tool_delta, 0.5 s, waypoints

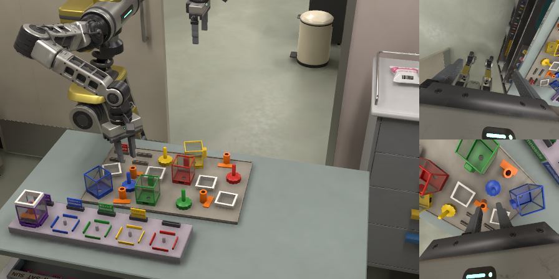R -255 1018 1426, 6 100 -8, -78 -1 -63, 31. L -35 817 1877, 0 100 0, -24 0 -97, 110. Base. Camera 1123, 0 56 83, 100 0 0

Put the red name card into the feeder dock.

R371444493505489428490 L500500500 B500500500
